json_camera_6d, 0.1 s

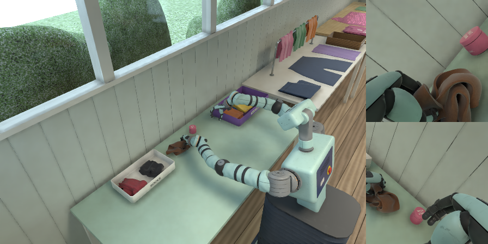R 222 -30 1818, -16 87 46, -83 -37 42, 44, tips 12 11 105, 18 67 105, 3 67 105. L 13 147 1858, -20 57 80, 59 72 -36, 6, tips 14 -34 102, 17 -51 105, 4 -53 105. Base. Camera 1267, -5 -80 -59
{"right": {"position": [0.222, -0.030, 1.818], "rotation": [-0.538, 0.312, -0.783, -0.828, -0.371, 0.421], "gripper": 0.044, "thumb": [0.012, 0.011, 0.105], "index": [0.018, 0.067, 0.105], "middle": [0.003, 0.067, 0.105]}, "left": {"position": [0.013, 0.147, 1.858], "rotation": [0.780, -0.398, 0.482, 0.592, 0.720, -0.364], "gripper": 0.006, "thumb": [0.014, -0.034, 0.102], "index": [0.017, -0.051, 0.105], "middle": [0.004, -0.053, 0.105]}, "base": [0.000, 0.000, 0.000]}

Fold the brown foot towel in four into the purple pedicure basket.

{"right": {"position": [0.222, -0.030, 1.818], "rotation": [-0.538, 0.312, -0.783, -0.828, -0.372, 0.421], "gripper": 0.044, "thumb": [0.012, 0.011, 0.105], "index": [0.018, 0.067, 0.105], "middle": [0.003, 0.067, 0.105]}, "left": {"position": [0.015, 0.137, 1.848], "rotation": [0.783, -0.398, 0.477, 0.590, 0.718, -0.369], "gripper": 0.000, "thumb": [0.015, -0.044, 0.098], "index": [0.017, -0.042, 0.101], "middle": [0.004, -0.048, 0.103]}, "base": [0.000, 0.000, 0.000]}
